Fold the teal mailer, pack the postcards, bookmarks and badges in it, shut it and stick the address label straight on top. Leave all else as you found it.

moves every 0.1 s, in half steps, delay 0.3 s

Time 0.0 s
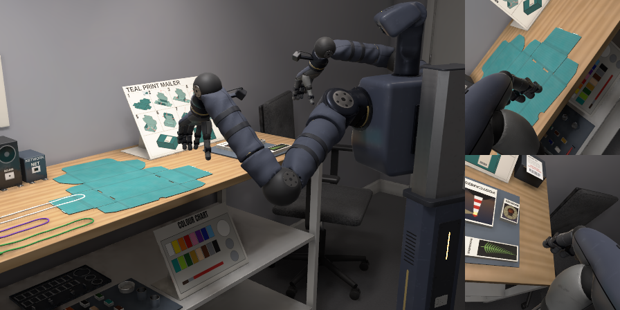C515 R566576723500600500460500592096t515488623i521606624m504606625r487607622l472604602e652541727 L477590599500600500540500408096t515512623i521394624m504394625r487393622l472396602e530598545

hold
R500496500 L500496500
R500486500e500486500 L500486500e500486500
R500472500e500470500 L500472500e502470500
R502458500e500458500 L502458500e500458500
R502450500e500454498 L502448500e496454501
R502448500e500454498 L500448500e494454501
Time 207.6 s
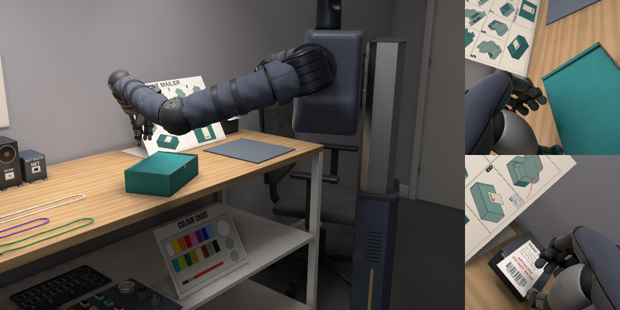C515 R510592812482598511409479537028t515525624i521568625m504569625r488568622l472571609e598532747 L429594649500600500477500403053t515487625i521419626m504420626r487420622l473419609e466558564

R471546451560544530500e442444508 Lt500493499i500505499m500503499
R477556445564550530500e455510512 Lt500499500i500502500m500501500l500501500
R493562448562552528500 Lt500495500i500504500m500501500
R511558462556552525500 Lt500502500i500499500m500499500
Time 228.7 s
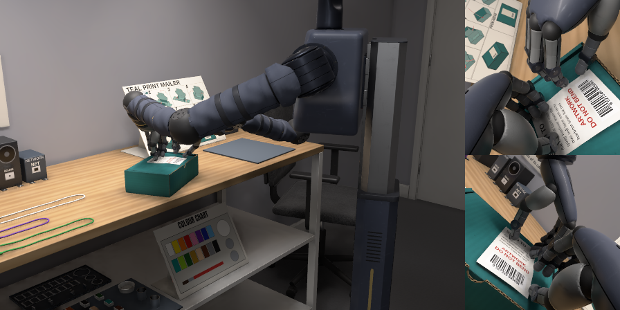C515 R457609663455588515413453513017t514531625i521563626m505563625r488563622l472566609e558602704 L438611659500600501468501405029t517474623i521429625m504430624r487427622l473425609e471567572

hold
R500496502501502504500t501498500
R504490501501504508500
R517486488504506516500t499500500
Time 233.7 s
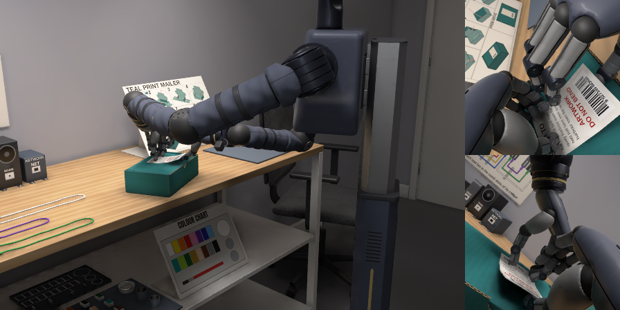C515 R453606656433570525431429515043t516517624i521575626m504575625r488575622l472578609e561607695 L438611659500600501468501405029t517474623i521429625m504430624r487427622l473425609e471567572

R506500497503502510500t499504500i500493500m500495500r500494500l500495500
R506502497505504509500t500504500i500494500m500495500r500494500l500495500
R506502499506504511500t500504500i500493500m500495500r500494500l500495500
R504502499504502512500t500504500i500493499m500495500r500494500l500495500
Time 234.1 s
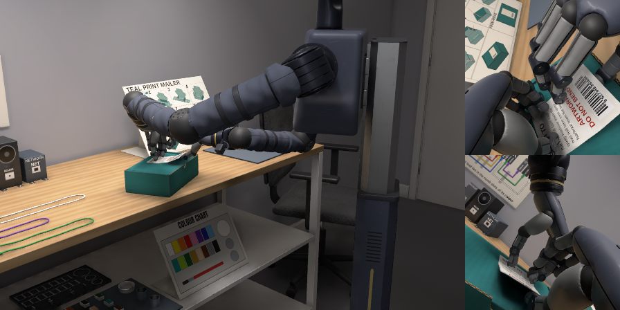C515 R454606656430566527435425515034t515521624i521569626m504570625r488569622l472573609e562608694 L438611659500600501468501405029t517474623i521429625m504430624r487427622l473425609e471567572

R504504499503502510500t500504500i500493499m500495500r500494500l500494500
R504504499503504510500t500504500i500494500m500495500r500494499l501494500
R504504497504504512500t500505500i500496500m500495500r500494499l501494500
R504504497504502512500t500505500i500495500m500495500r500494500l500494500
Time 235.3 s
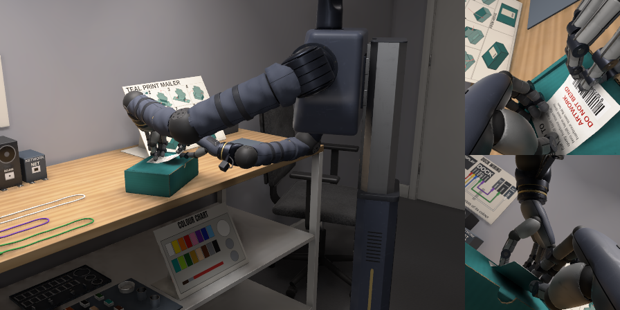C515 R458607655420546537454412511000t515536624i521551626m504552626r488551622l472553610e566609691 L438611659500600501468501405029t517474623i521429625m504430624r487427622l473425609e471567572

Rt504531483i498479491m501490495
Rt506542472i497474486m501487492
Rt506542473m501490494
Rt506541474i497474486m501489494
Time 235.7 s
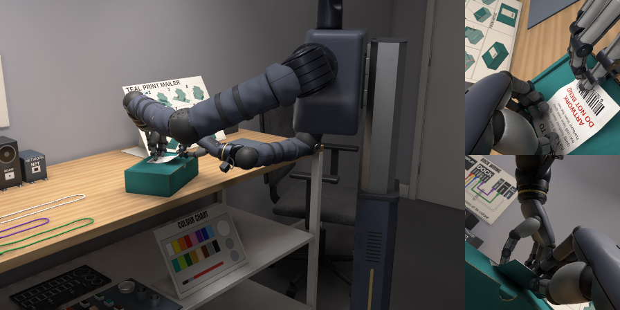C515 R458607655419546537454412511000t515539625i521552626m504551626r488550622l472552610e566609691 L438611659500600501468501405029t517474623i521429625m504430624r487427622l473425609e471567572

R499502496500504500500t506538476
R499502492500508500500i496471485
R498502488500508498500
R500504488500508498500 L497522494
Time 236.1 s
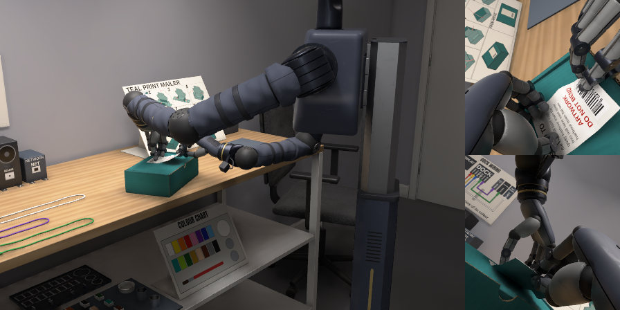C515 R458607655419546537455412511000t516543623i521552626m502548624r488547621l472549610e566609691 L438611659500600501468501405029t517474623i521429625m504430624r487427622l473425609e471567572

R501504490500508498500
R501502490500506498500
Li500498501
hold
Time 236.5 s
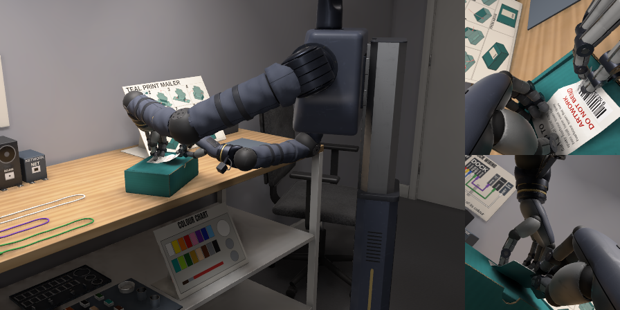C515 R458607654422546542455411514000t516543623i522551626m502548624r488546621l472549610e565610687 L438611659500600501468501405030t517475624i521430624m504431624r487427622l473425609e471567572

hold
L495518495
Rt505537477i496471484 L495514495
L495512495
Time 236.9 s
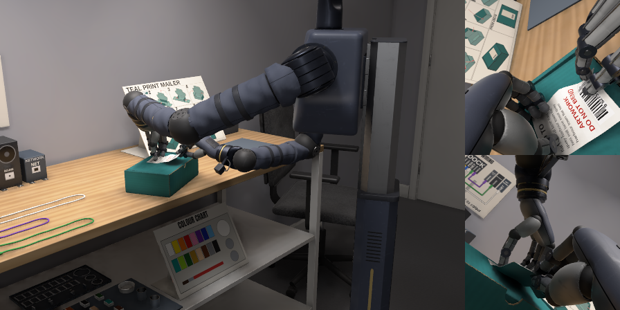C515 R458607653423546544456412515000t516543623i522551626m502548624r488546621l472549610e565611685 L438611659500600501468501405030t516475624i521431624m504431624r487427622l473425609e471567572

L495508495498500500500
hold
Lt499501500i500498500
Lm499497501
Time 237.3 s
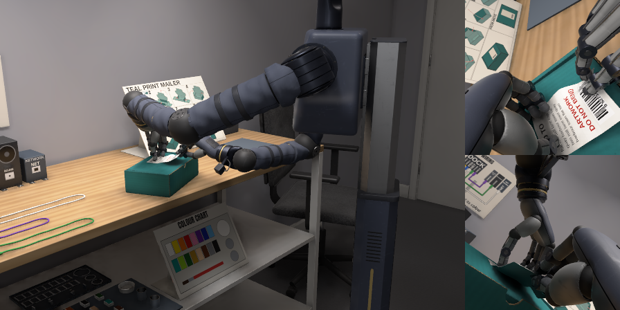C515 R458607653423546544456412515000t515543623i522551626m502548624r488546621l472549610e565611685 L438611659500600501468501405032t516477624i521430625m504431624r487427622l473425609e471567571

Rm503489493
Li500498501m499496502
hold
R498500500500500500500 L498500500500500500500i500498501
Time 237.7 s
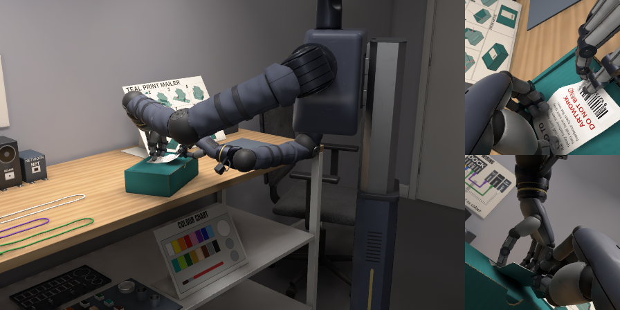C515 R458607653423546544456412515000t515543623i521551626m502548624r488546621l472549610e565611685 L438611659500600501468501405034t515478624i521429625m504430624r487427622l473425609e471567571

Lm500496502
hold
R500504500 L500504500i500501500
hold
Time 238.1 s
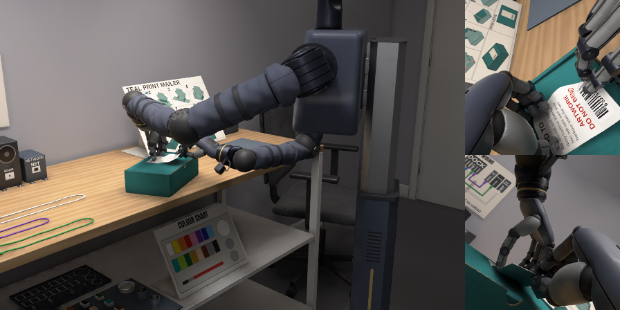C515 R458607653423546544456411515000t516543623i521551626m504548624r488546621l472549610e565611685 L438610659500600501468501405035t515478624i521428626m504428625r487427622l473425609e471567571

R500504500498500500500 L500502500
R500502500494502501500 L500498498
R498502500488506502500 L500492498
R498502500480508503500t505536478i496471484m501489494 L498486500m500500501
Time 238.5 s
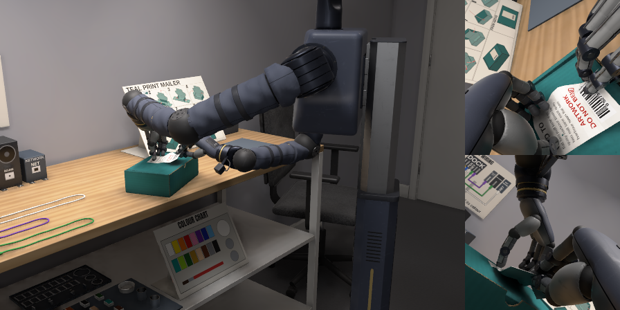C515 R458607653423546544456411515000t515544623i521551626m504548624r488546621l472549610e565611685 L438610659500600502468502405036t515478624i521428626m504427625r487427622l473425609e471567571

R500502500478508503500 L500484500m500502499
R500502498486506500500 L500490500
Lm500502499
Rt507534479
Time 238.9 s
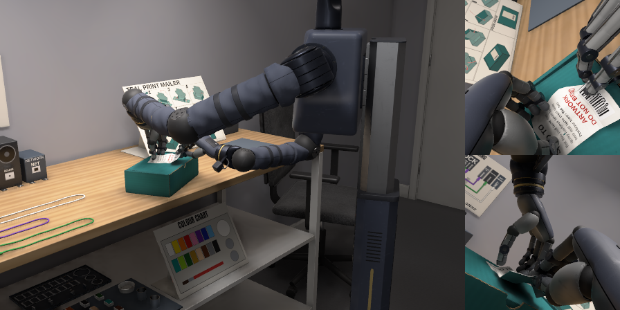C515 R458607653423548543458412523000t515545622i522551626m504548624r488546621l472549610e565611682 L438609659500600501468501405037t515478624i521428626m504425627r487427622l473425609e470566571

R500502500498500500500
hold
hold
Rt507531482i496474485m501489494 L483476480500494500500
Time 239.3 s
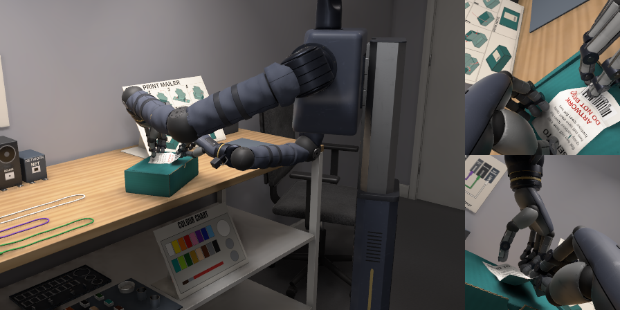C515 R458607653424550542459414529000t514545622i522550626m504548625r488546621l472549610e565612680 L438607659500600501468501405036t515478624i521428626m504427625r487427622l473425609e470565571

Rt506524488i497477488m501491495 L466450460498490500500
Rt504517493i497481491m501494497 L457438451498488500500
Rt504511496i498485493m500495497 L460444455498488498500
R500504500t503508497i498487494m500496498 L474464471498492498500
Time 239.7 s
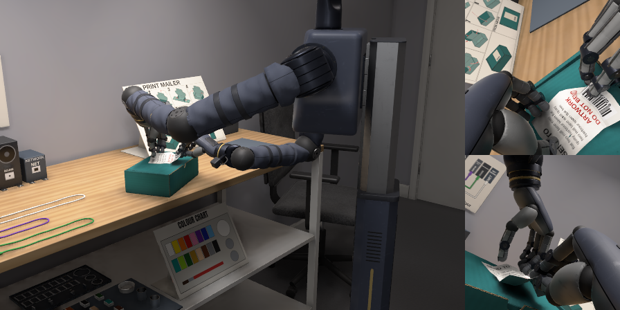C515 R458607653424550542460414530000t514545622i522550626m504548625r488546621l472549610e565612680 L437606658500600501469501405036t515478624i521428626m504428625r487427622l473425609e470565570

Rt504507498i499488495
Rt505506498i501490496m500497498
Rt504506498
Rt503505498i499492497m500498499
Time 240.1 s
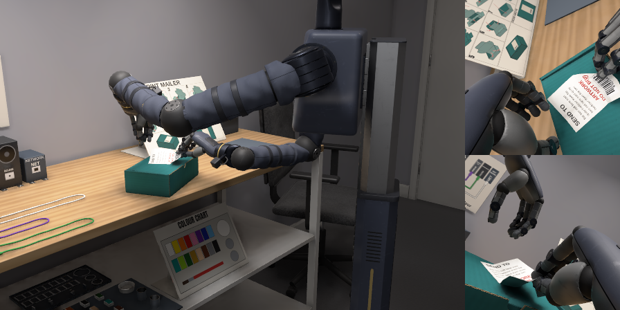C515 R458607653424550542460413530000t513543623i519550625m504549625r488546621l472549610e565612680 L429595649500600500476500403036t515478624i521428626m504428625r487427622l473425609e467559565

hold
Rt503505499
Ri499493497
Rt504505499 L500500502
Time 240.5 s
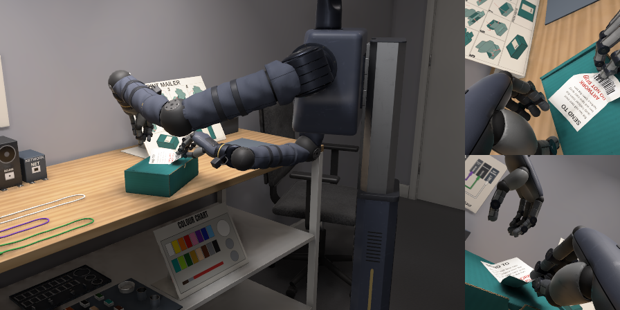C515 R458607653424550542459414530000t514542623i521550625m504549624r488546621l472549610e565612680 L429595649501600499477499403036t515478624i521428626m504428625r487427622l473425609e467559565

hold
L500500502
hold
hold
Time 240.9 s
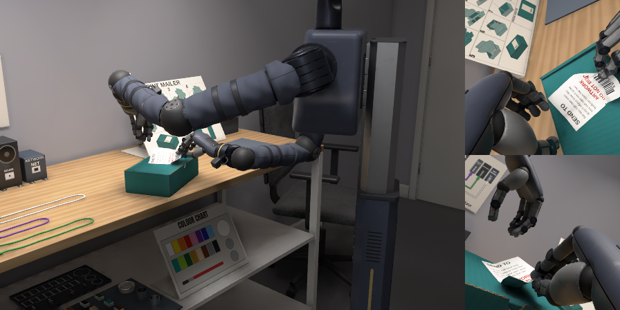C515 R458607653424550542459414530000t514542624i521550625m504549625r488546621l472549610e565612680 L429595649500600499477499403036t515478624i521428626m504428625r487427622l473425609e467559565

hold
R498502502502498500500t502502500i500496499m500499500
R496500503504498497500t499500500i500499500m500499500
R495498505507494495500t500498500i500501500m500502500r500502500l500502500
